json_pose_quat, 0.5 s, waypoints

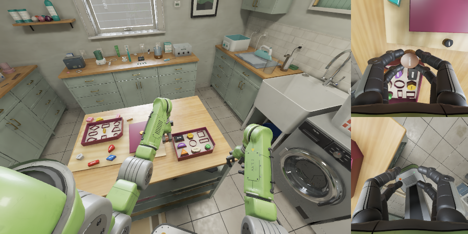R 477 -227 87, 0 0 -100, -44 -90 0, 34, tips 18 -25 147, 18 25 147, -18 24 146, -18 -25 146. L 557 181 85, -1 1 -100, 86 51 0, 23, tips 19 20 146, 18 -20 146, -18 -19 146, -18 21 146. Base. Head 15 45. Camera 112 -13 741, 68 20 -71, 26 -97 -2
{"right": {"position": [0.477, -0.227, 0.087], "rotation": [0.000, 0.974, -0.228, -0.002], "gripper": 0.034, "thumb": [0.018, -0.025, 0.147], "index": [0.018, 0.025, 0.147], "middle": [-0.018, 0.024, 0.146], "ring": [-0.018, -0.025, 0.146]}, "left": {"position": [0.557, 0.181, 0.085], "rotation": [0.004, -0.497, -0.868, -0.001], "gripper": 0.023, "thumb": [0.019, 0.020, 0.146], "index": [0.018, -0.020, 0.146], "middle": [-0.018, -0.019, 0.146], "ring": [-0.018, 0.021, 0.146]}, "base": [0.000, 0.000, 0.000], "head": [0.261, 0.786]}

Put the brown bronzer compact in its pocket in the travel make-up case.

{"right": {"position": [0.478, -0.226, 0.087], "gripper": 0.035, "index": [0.018, 0.026, 0.147], "middle": [-0.018, 0.025, 0.146], "ring": [-0.018, -0.024, 0.146]}, "left": {"position": [0.606, 0.017, 0.086], "rotation": [-0.001, -0.506, -0.862, -0.001], "gripper": 0.008, "thumb": [0.018, 0.015, 0.145], "index": [0.018, -0.014, 0.145], "middle": [-0.018, -0.014, 0.144], "ring": [-0.018, 0.016, 0.144]}}
